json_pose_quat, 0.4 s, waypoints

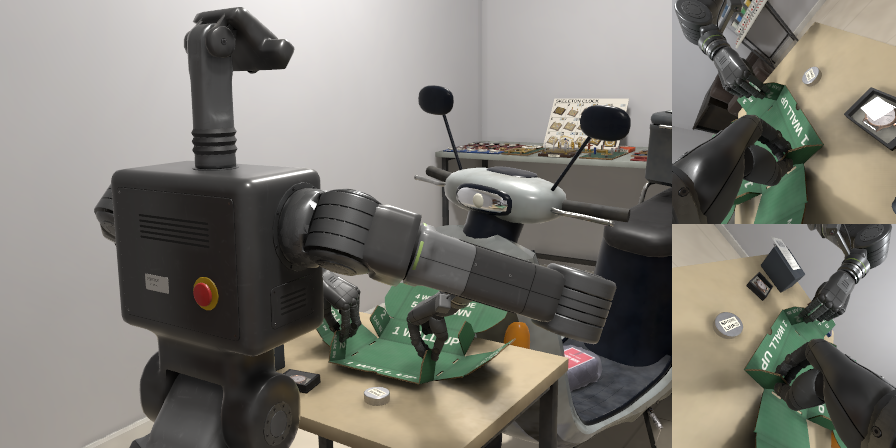R 406 -135 839, 18 1 -98, -1 100 1, 0, tips 15 39 123, 25 51 125, 6 51 124, -10 41 59, -21 40 54. L 404 73 840, 18 0 -98, -1 100 0, 0, tips 14 -40 123, 23 -52 125, 6 -51 124, -10 -40 59, -21 -39 53. Base. Camera -787 -795 1407, 79 58 -22, 58 -81 -4
{"right": {"position": [0.406, -0.135, 0.839], "rotation": [0.090, -0.006, 0.996, 0.003], "gripper": 0.000, "thumb": [0.015, 0.039, 0.123], "index": [0.025, 0.051, 0.125], "middle": [0.006, 0.051, 0.124], "ring": [-0.010, 0.041, 0.059], "little": [-0.021, 0.040, 0.054]}, "left": {"position": [0.404, 0.073, 0.840], "rotation": [0.092, -0.005, 0.996, 0.001], "gripper": 0.000, "thumb": [0.014, -0.040, 0.123], "index": [0.023, -0.052, 0.125], "middle": [0.006, -0.051, 0.124], "ring": [-0.010, -0.040, 0.059], "little": [-0.021, -0.039, 0.053]}, "base": [0.000, 0.000, 0.000]}

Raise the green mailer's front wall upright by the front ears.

{"right": {"position": [0.429, -0.135, 0.830], "rotation": [0.019, -0.003, 1.000, 0.000], "thumb": [0.020, 0.074, 0.104], "index": [0.019, 0.034, 0.116], "middle": [0.005, 0.034, 0.114], "ring": [-0.010, 0.042, 0.056], "little": [-0.021, 0.040, 0.052]}, "left": {"position": [0.427, 0.073, 0.830], "rotation": [0.020, -0.004, 1.000, 0.000], "thumb": [0.020, -0.075, 0.103], "index": [0.019, -0.034, 0.116], "middle": [0.004, -0.035, 0.114], "ring": [-0.010, -0.041, 0.056], "little": [-0.020, -0.040, 0.052]}}
